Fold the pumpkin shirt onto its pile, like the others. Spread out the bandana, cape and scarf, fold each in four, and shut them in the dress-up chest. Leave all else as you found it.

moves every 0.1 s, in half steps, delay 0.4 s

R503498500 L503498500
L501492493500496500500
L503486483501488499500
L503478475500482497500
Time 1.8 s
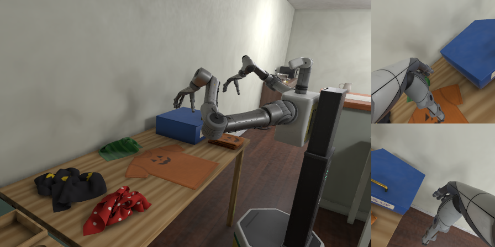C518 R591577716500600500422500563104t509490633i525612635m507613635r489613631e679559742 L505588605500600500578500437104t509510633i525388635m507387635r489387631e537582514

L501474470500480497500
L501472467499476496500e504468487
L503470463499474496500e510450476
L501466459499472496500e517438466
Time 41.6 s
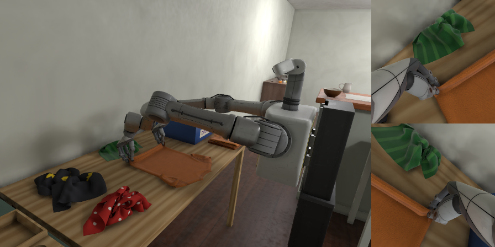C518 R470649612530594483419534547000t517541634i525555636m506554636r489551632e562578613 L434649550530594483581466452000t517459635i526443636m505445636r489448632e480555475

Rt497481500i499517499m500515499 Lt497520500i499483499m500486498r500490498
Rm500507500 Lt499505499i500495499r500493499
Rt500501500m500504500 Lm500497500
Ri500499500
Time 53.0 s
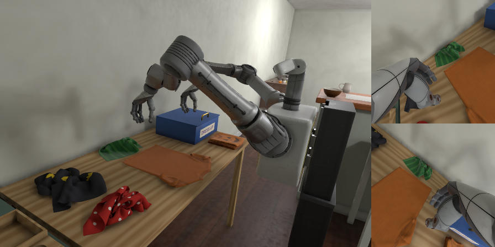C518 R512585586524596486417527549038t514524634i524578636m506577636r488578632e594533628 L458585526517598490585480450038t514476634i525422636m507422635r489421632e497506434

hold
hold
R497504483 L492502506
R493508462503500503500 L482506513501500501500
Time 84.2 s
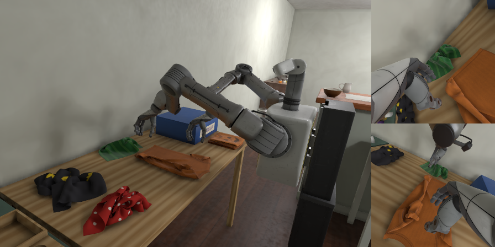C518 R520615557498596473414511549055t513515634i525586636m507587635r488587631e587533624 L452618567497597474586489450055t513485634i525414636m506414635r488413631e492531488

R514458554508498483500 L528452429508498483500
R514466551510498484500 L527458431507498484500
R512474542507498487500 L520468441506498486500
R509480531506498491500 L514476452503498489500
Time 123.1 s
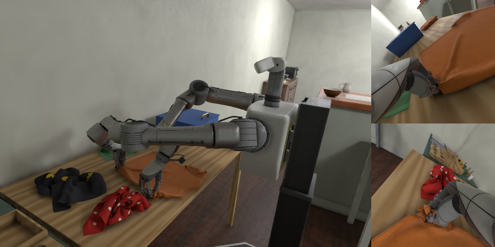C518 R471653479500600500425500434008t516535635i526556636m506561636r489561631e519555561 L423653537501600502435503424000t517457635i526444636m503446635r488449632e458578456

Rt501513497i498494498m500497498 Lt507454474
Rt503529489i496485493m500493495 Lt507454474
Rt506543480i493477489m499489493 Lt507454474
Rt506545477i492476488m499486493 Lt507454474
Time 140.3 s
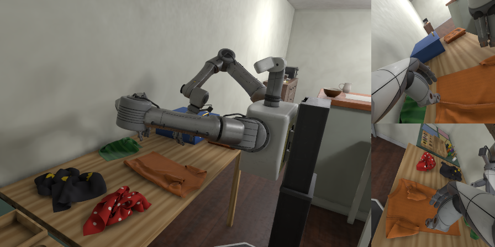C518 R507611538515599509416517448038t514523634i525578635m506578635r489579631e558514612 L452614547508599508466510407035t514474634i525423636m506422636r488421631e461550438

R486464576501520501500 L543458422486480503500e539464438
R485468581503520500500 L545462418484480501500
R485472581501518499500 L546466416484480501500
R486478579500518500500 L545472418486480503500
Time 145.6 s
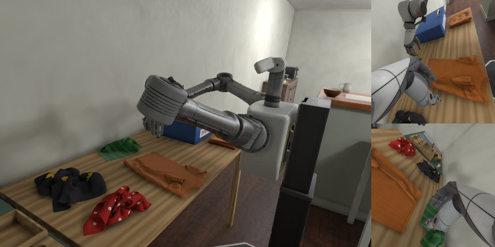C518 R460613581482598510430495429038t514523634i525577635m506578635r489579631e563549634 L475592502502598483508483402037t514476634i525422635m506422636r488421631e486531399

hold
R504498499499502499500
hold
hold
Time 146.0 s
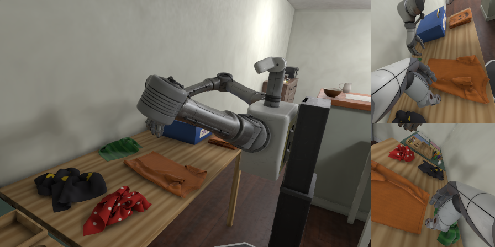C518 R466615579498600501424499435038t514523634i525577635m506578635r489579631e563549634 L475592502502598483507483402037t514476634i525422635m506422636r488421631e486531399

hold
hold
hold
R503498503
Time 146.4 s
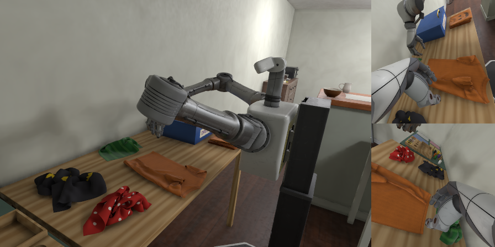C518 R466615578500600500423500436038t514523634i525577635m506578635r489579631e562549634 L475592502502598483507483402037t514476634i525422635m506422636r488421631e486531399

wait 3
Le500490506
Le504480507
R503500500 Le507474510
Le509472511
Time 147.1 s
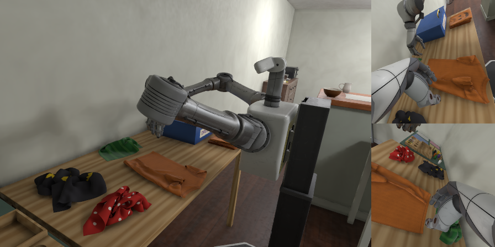C518 R466615579500600500423500436038t514523634i525577635m506578635r489579631e562549634 L475592502502598483507483402037t514476634i525422635m506422636r488421631e486531399

Le509472511
Le510470510
Rt500501500r500499500 L506500503e507472516
Rt500506499i500497500m500499500 L518502513501504501500e500478517
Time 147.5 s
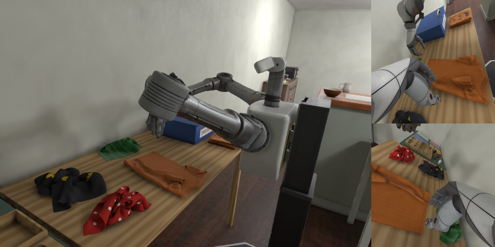C518 R466615578500600500423500436038t514523634i525577635m506578635r489579631e562549634 L475592502502598483507483402037t514476634i525422635m506422636r488421631e488527399

R503498500500498500500t500501500i500500501m500501500 L531506522503508500500
Ri500501500m500499500 L544510529503514500500
R501502501500498500500i500501500 L551514537504516499500e489472542
R501502501500498500500m500499500 L551516537504516499500e514422565
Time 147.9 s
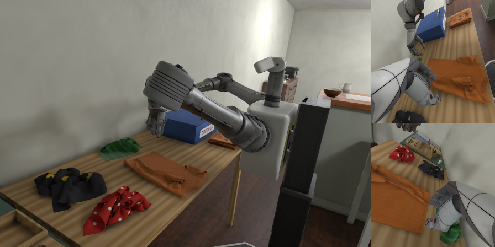C518 R466615578500600500423500436038t514523634i525577635m506578635r489579631e562549634 L475592502502598483507483402037t514476634i525422635m506422636r488421631e490522401

R504502501 L545514531504514499500e551368596
R504502501 L538510524503512500500e573358614
R503504503500498500500 L541514527503512500500e567382628
R501506501 L548524534506516500500e547418631
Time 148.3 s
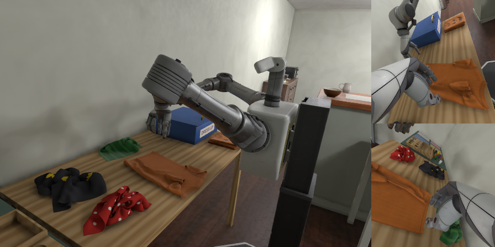C518 R466615578500600500424500435036t514525634i525577636m506577635r489578631e562549634 L483595508501599485499485401037t514476634i525422635m506422636r488421631e488518407

R499510501500498500500 L553532538506520500500e523452622
R500514500501496501500 L553534538506520500500e502482600
R500514500 L554536537504520499500e485502584
R500514500500498500500 L554538534506522497500e473514572
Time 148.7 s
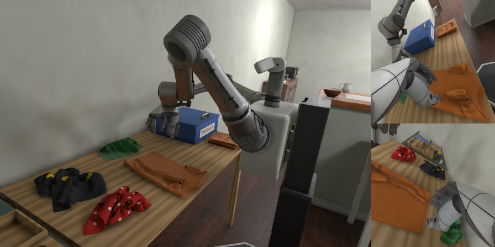C518 R466616579500600500425500434036t514525634i525577636m506577635r489578631e562550634 L492598515500599487489487401037t514476634i525422635m506422636r488421631e501491428

R499516499500498500500 L550540532506522497500
R499518499500496500500 L545542531506522497500
R500520500 L544544527506522497500
R499520501499498501500 L543544525507522496500
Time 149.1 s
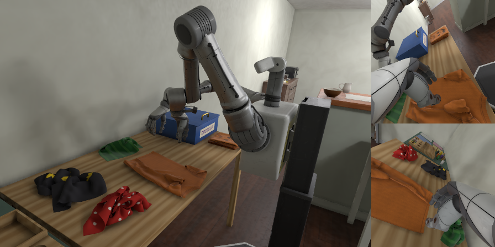C518 R466619579500600500426500433036t514525634i525577636m506577635r489578631e561552634 L502605523498600491475491404037t514476634i525422635m506422636r488421631e505484451

R499522501 L540546525507522496500e456546553
R499522501500498500500 L535546524506522497500e456548553
R499524501500496500500 L533548521506520497500e462548553
R499526501501496501500 L530548518506518497500e468548552
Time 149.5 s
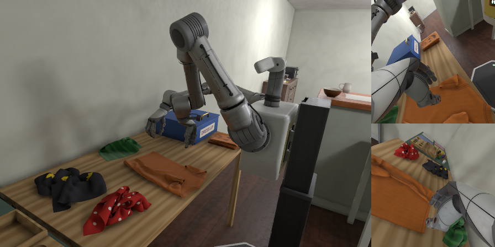C518 R465623579501600500427500431036t514525634i525577636m506577635r489578631e560554634 L511614530498600494460494409037t514476634i525422635m506422636r488421631e500488466

R499534501500496500500 L527552515504514499500e473548558
R496540501499494501500 L524554515503510500500e482546567
R494550503499492501500 L523560514501508499500e488550572
R493558507499494501500 L521564513501506499500e490556569
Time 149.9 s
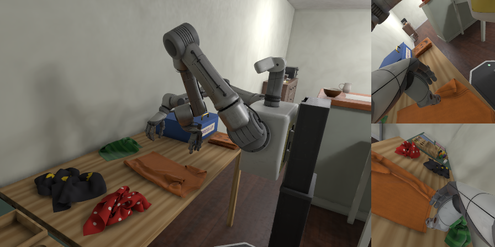C518 R464628580500600500429500430036t514525634i525577636m506577635r489578631e559558634 L518624535499600498446498416037t514476634i525422635m506422636r488421631e494495478

R493562504499494501500 L518564510501506499500e489558562
R493560504500494503500 L514560508e489556554
R494550503 L511548506501504501500e487550541
R496538501501496501500 L508538503501504501500e489540528
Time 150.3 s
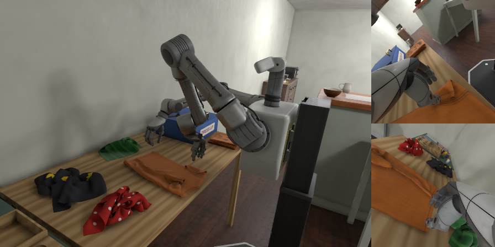C518 R463637581500600499432499427036t514525634i525577636m506577635r489578631e558564633 L523636539499600500439499421037t514476634i525422635m506422636r488421631e491504493

R499524499 L506522500
hold
L501500499
hold
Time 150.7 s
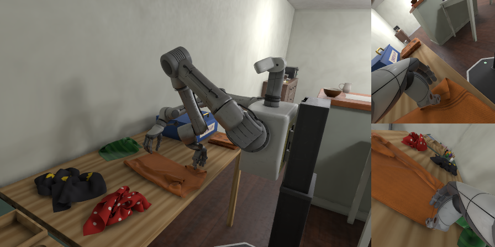C518 R461650582499600498435498424036t514525634i525577636m506577635r489578631e555573632 L526649541500600500437500423037t514476634i525422635m506422636r488421631e490515505

hold
hold
hold
R500498497 L500498497
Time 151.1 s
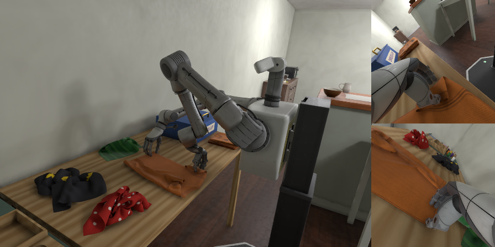C518 R461653582498600498436498423036t514525634i525577636m506577635r489578631e555576631 L526652541500600500436500423037t514476634i525422635m506422636r488421631e490518508

hold
hold
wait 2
R501500499 L500502497
R500502497
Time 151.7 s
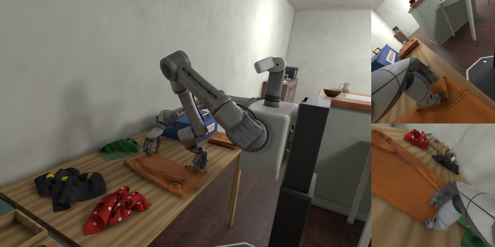C518 R461653582498600499436498423036t514525634i525577636m506577635r489578631e555576631 L526652541500600500436500423037t514476634i525422635m506422636r488421631e490518507

R500502497
R503502497 L501500499
L501502499
R501500499 L501504499
R501502499 L501504499
R501504499 L501506499
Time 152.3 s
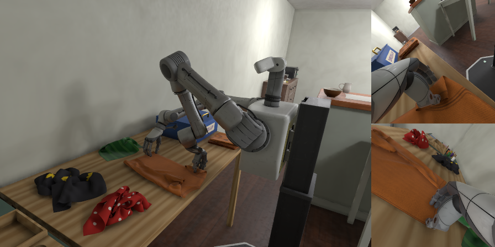C518 R460653582498600498436498423036t514525634i525577636m506577635r489578631e554576631 L526653541500600500436500423037t514476634i525422635m506422636r488421631e489519507

R501504499 L501506499
hold
hold
Ri500499500r500499500 Lt500499500m500501500
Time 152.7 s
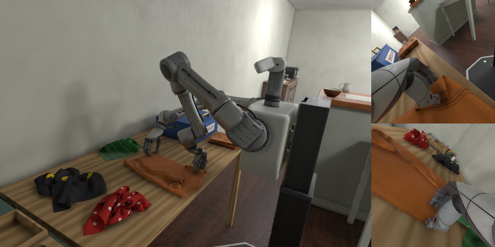C518 R461654582498600499436498423036t514525634i525577636m506577635r489578631e554576631 L526653541500600500436500423037t514476634i525422635m506422636r488421631e489519508

R500504497t501503500i500495500m500496500r500496500 L499504496t501495500i500504500m500505500r500504500
R499504496t501504500r500495500 L497504494m500506500
R497504494i500494500m500495500r500495500 L497504494t501495500i500505500m500506500r500504500
R497504492t501504500i500494500m500496500r500495500 L497504494t501495500i500505500m500506500r500504500
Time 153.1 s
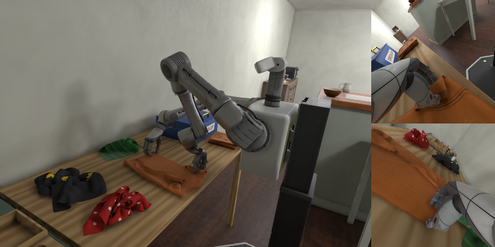C518 R461654582498600499436498423036t514525634i525577636m506577635r489578631e554576631 L526653541499600500436499423038t514476634i525422635m506422636r488421631e490519509

R497504492t501504500i500494500m500496500r500495500 L499504493t501495500i500505500m500506500r500504500
R497504494t501504500i500494499m500496500r500495500 L497504492i500505500m500506500r500504500
R497504494t501504500i500494499m500496500r500495500 L497504492t501495500i500505500m500506499r500504500
R499504493t501504500i500494500m500496500r500495500 L499504493i500505500m500506499r500504500
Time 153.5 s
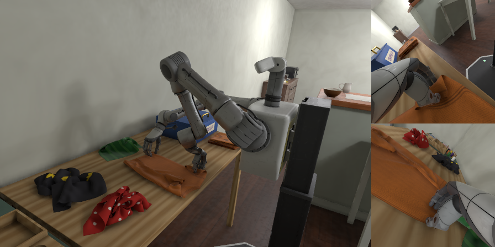C518 R460654582498600499436498423029t515527634i525572636m506572635r489572631e554577630 L525653541499600500436499423028t515472634i525427635m506429636r488426631e489519508

R497504492t501505500m500496500r500495500 L499504493t501496500i500505500m500506500r500504500
R497504492t501505500i500495500m500496500r500495500 L497504492t501496500i500505500r500504500
R497504492t501505500i500495500m500496500r500495500 L497504492t501496500i500505500m500505500r500504500
R499504493t501505500i500495500m500496500r500495500 L499504493t501496501i500505500m500506500r500504500
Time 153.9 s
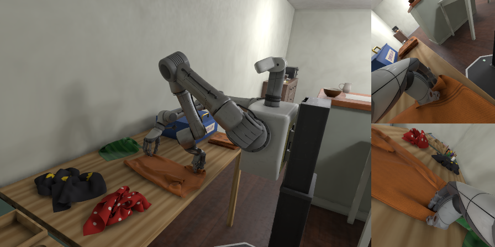C518 R459654581498600499436498424019t515530634i525564635m506567635r489566631e553577629 L524653540499600500436499423016t516467634i525434635m506436635r488431631e488519507

R500504494499500501500t501505500i500495500m500496500r500495500 L499504493t501496501i500506500m500506500r500504500
Rt501506500i500495499m500496500r500494500 Lt501495500i500506500m500506499r500504500
Rt501506500i500495499m500496500r500494500 Lt501494500i500507499m500506499r500504500
Rt501507499m500496500 Lt501495498i499505498m500504498r500505500
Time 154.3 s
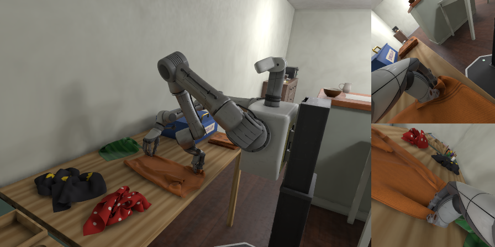C518 R458654580499600499436498424009t516535634i525558636m506561635r489560632e552577629 L524653539499600500436500423006t516463634i525439636m506442636r488436631e487519505

Rt500502499m500495500 Lt503478492i497513495m499509496r500507500
R500504497m500495500 Lt505462482i494521490m499514492r500507500
Rt501508498i499496499m500499499 Lt507453475i493525487m499517491
Rt503525492i496488495m500496497 Lt507454475
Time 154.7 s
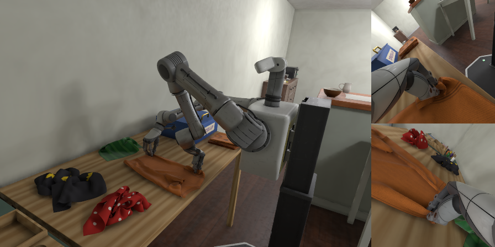C518 R458653579498600498435497424002t516537635i526554636m506557635r489552632e552577629 L524653539499600500436500423000t517461636i526444636m507444637r488441631e487519505

Rt505540482i494481490m499491494 L503504497t506455475m498516491
Rt507546475i493476487m499488493 Lt506456475
Rt506545475 Lt506456475
Rt506545476 Lt506456475
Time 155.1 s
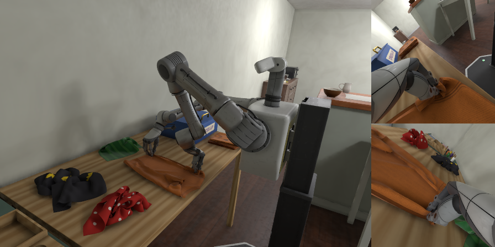C518 R458653579498600498436497424001t516537635i525552635m507555636r489551632e552577628 L523653538499600500436500423000t517459635i526445636m506446637r488449631e487519504

Rt506545476 Lt506456475
Rt506545476 Lt506456475
Rt506545475m497487493 Lt506456475
Rt506545475i492474486 Lt506456475
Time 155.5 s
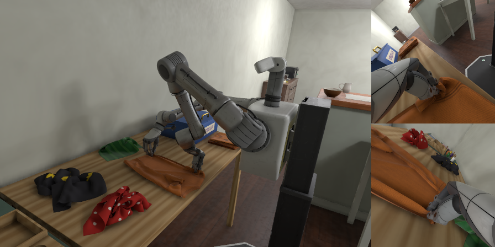C518 R458654579498600498436497424000t517539635i525554636m509555635r489551632e552577629 L523653538499600500436500423000t517458635i526445636m506446637r488449631e487519505

Rt506545475 Lt506456475
Rt506545475 Lt506456475
Rt506545475 Lt506456475
Rt506545475 Lt506456475
Rt506545475 Lt506456475
Rt506545475 Lt506456475
Rt506545475 L500502497t506456475
R503500497501500499500t506545475 L500496497t506456475
R501496496t506545475 L501488496t506456475
R501492496503500497500t506545475m496486493 L500480494499502499500t506456475
R500486494503500497500t506545475 L500474492500502497500t506456475
R499484493504500496500t506545475 L496472487504500496500t506456475
R497486492507500493500t506545476 L490472482507500493500t506456475
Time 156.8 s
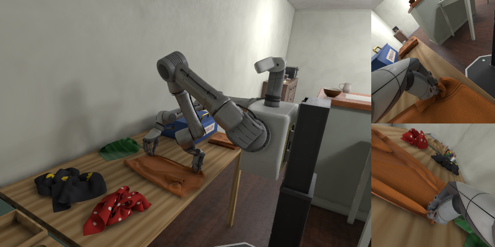C518 R458653579498600498435498424000t517540635i526554636m509556635r489551632e552577628 L523653538499600500436500423000t517458635i526445636m506446637r488449631e487519504

R496490490510500493500t506545476 L484474476510500490500t506456475
R493490490510500493500t506545476 L480478472513500490500t506456475
R493490490510500493500t506545475 L477486469514500489500t506456475
R496494490510500490500t506545475 L480494469513500487500t506456475
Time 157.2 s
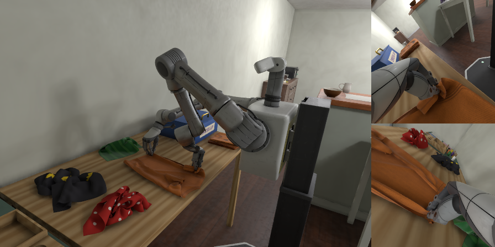C518 R458652579501600500435501424000t517540635i526553636m508555635r489551632e551575628 L523648537501600501435501424000t517458635i526445636m506446637r488449631e485516498

R494496489511500491500t506545475 L480498469513500487500t506456475
R493494490511500491500t506545475 L480500469514500489500t506456475
R494496489511500491500t506545475 L480502469515500487500t506456475
R494496489511500491500t506545475 L480506469514500486500t506456475e475650315
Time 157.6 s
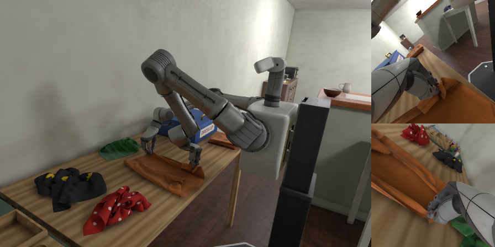C518 R457650577506600507436509424000t517540635i526554636m508555635r489551632e547572624 L519644532508599509436512425000t517458635i526445636m506446637r488449631e474519477

R493500487513500490500t506545475 L476510470514498489500t506456475e498656332
R493500490511500491500t506545475 L479512470513498490500t506456475e515636366
R497502492508500491500t506545475 L483516475513500490500t506456475e519608409
R497502494508500491500t506545475 L489518483510500490500t506456475e518582439
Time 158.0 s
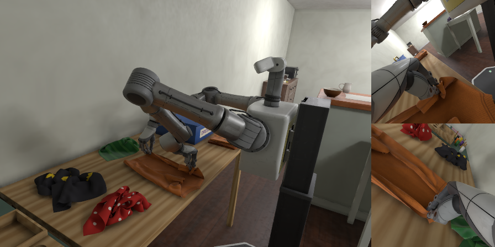C518 R455649576513598515437519425000t517540635i526554636m508555635r489551632e542569619 L515643526517597519437526427000t517458635i526445636m506446637r488449631e464537446

R497502497508500494500t506545475 L494516489508500491500t506456475e515562459
R499502496506498497500t506545475 L496512490506500494500t506456475
Rt506545475 Lt506456475
R504500499501500499500t506545475 L503502500501500499500t506456475
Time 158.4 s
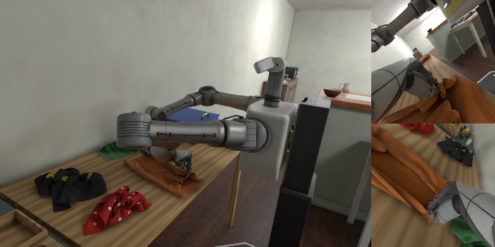C518 R454650573519596522438529427000t517540635i526554636m508555635r489551632e537568612 L510646520524593528439537429000t517458635i526445636m506446637r488449631e466562418

Rt506545475 Lt506456475
R503498500t506545475 Lt506456475
Rt506545475 Lt506456475
Rt506545475 Lt506456475
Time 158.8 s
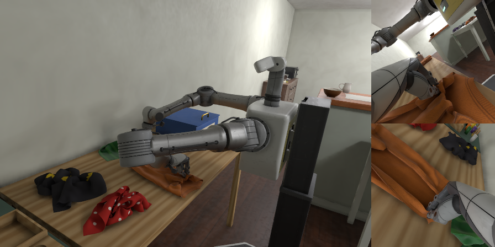C518 R453650573522594526440534428000t517540635i526554636m508555635r489551632e534568609 L508649518528591532441542431000t517458635i526445636m506446637r488449631e468571412

R503498503t506545475 L504498501t506456475
Rt506545475 Lt506456475
Rt506545475 Lt506456475
R504498501t506545475 L504498501t506456475
Rt506545475 Lt506456475
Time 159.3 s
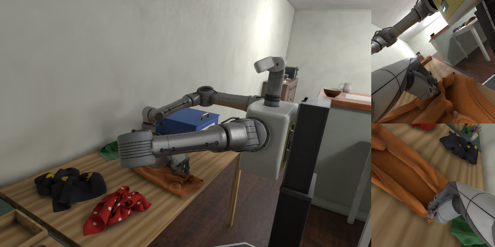C518 R453650573523594526440535428000t517540635i526554636m508555635r489551632e534568608 L508649518528590532441543431000t517458635i526445636m506446637r488449631e468571411

Rt506545475 Lt506456475
Rt506545475 Lt506456475
Rt506545475 Lt506456475
Rt506545475 L501498499t506456475
R501498499t506545475 L499496496t506456475
